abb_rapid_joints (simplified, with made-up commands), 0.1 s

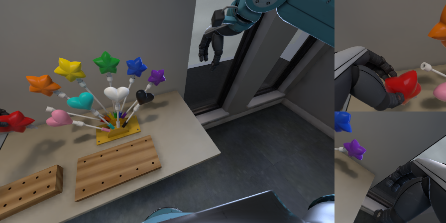R joints 107 56 -76 114 75 -89 57, 488 -242 422, 1 0 -100, 100 0 1, 49, tips 15 15 124, 24 79 125, 6 79 125. L joints 118 86 -116 99 84 -44 53, 509 464 288, 18 -42 -89, -88 -47 4, 30, tips 15 -25 124, 24 -69 125, 6 -70 125. Torso joints 370. Base. Head -13 48. Camera 124 -18 625, 65 -15 -74, -23 -97 0
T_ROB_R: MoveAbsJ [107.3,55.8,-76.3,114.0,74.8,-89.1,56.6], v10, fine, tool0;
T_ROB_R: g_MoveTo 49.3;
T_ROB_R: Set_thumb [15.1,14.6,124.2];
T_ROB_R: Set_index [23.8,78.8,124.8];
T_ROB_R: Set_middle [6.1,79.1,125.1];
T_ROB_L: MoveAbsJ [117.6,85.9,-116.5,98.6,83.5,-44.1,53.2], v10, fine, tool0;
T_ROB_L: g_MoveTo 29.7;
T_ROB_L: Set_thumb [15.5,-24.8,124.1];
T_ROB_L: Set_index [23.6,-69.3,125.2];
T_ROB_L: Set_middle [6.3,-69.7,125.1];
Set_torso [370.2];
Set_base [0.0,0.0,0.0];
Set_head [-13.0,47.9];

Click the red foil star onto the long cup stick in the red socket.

T_ROB_R: g_MoveTo 49.6;
T_ROB_R: Set_thumb [15.1,14.4,124.2];
T_ROB_R: Set_index [23.7,78.1,124.8];
T_ROB_R: Set_middle [6.1,79.2,125.1];
T_ROB_L: MoveAbsJ [113.9,80.6,-114.4,84.1,108.7,-39.8,28.9], v600, fine, tool0;
T_ROB_L: g_MoveTo 14.8;
T_ROB_L: Set_thumb [16.5,-40.2,120.2];
T_ROB_L: Set_index [22.6,-61.8,123.5];
T_ROB_L: Set_middle [6.1,-60.8,122.2];
